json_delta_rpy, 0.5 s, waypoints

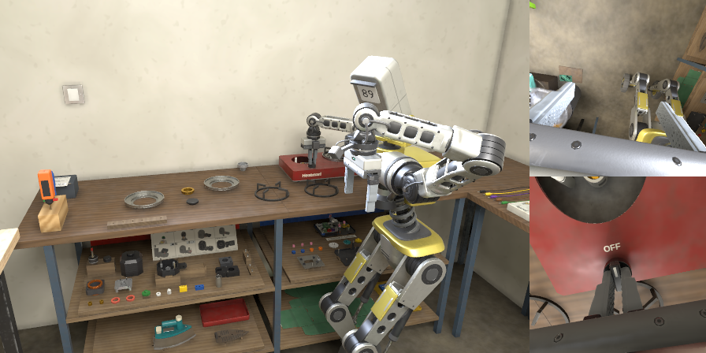R 69 -630 98, 0 0 -100, -100 0 0, 11. L 321 346 343, 0 0 -100, 0 -100 0, 110. Base. Camera 822 1283 789, -24 -90 -35, -97 26 1

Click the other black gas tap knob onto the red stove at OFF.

{"right": {"position": {"x": -0.5, "y": -1.3, "z": 2.0}, "grip": 0.21}, "left": {"position": {"x": 0.0, "y": -0.1, "z": 0.6}}, "base": {"forward": -0.2, "left": 0.0, "turn_left": 0.0}}
